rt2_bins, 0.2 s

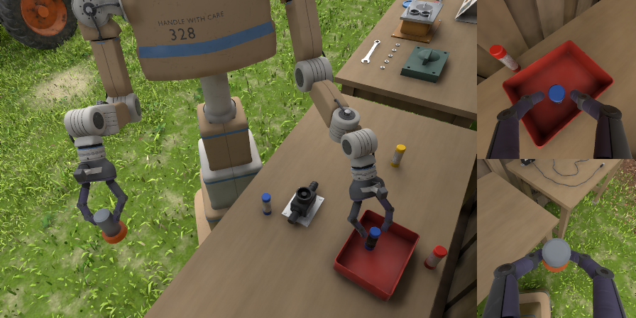R 492 -338 1084, 62 -7 -78, -12 -99 0, 33, tips 0 -26 145, 0 24 146. L 606 324 937, 61 5 -79, 8 -100 0, 41, tips 0 30 146, 0 -28 146. Base. Camera 963 -24 1711, -67 4 -74, 18 98 -11

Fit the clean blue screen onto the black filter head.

0 128 128 128 128 128 128 218 128 128 128 128 128 128 120 126 142 128 128 126 153 128 126 128 128 130 128 128 128 128
